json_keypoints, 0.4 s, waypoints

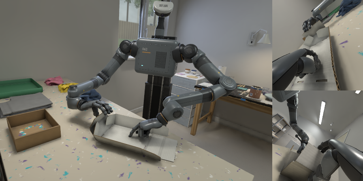R 521 -122 83, 10 81 -58, 9 57 81, 80, tips 16 -2 123, 28 94 125, 6 94 125, -17 94 121. L 502 90 0, 9 -16 -98, -47 86 -18, 0, tips 35 -77 94, 30 -110 121, 6 -40 65, -13 -38 60. Base. Camera 1172 295 482, -89 -34 -31, -38 92 7
{"right": {"points": [508.6, -219.1, 152.6, 516.3, -150.8, 42.4, 525.1, -93.6, 123.4], "thumb": [16.4, -2.4, 123.2], "index": [27.8, 93.5, 124.9], "middle": [5.6, 93.7, 124.9], "ring": [-16.8, 93.8, 121.3]}, "left": {"points": [491.5, 108.2, 117.7, 497.4, 98.2, -2.2, 506.8, 80.9, 1.4], "thumb": [35.2, -77.3, 94.4], "index": [29.5, -110.0, 120.6], "middle": [5.6, -40.2, 64.7], "ring": [-13.1, -38.0, 59.5]}, "base": [0.0, 0.0, 0.000]}

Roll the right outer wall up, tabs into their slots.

{"right": {"points": [512.0, -202.3, 159.5, 510.5, -121.6, 61.3, 508.7, -78.0, 132.9], "thumb": [17.2, 5.7, 124.0], "index": [27.8, 90.5, 124.9], "middle": [5.6, 91.7, 124.8], "ring": [-16.8, 87.8, 121.3]}, "left": {"points": [493.9, 105.5, 99.0, 494.8, 104.4, -21.5, 504.4, 86.9, -19.6], "thumb": [35.2, -77.1, 94.5], "index": [27.6, -89.7, 125.5], "middle": [5.6, -40.2, 64.6], "ring": [-12.8, -38.0, 59.5]}}
